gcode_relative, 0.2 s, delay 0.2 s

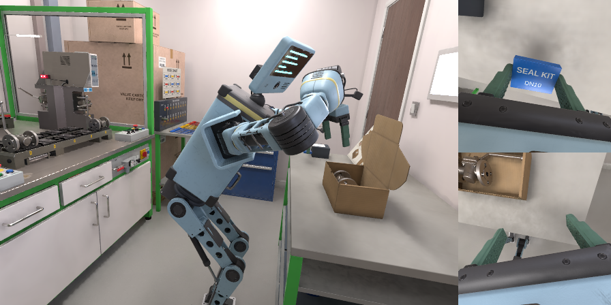R 424 -240 306, 28 11 -95, 34 -94 0, 100. L 444 541 70, 0 -1 -100, 5 -100 1, 69. Base. Camera 197 -1197 485, -14 95 -26, 98 16 6

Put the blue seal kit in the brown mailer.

T1 G91 G1 X14.9 Y2.1 Z7.4 A1.0 B-1.8 C4.7 S95.3
T2 G91 G1 X7.1 Y-25.3 Z7.2 A0.0 B0.0 C0.0 S65.2
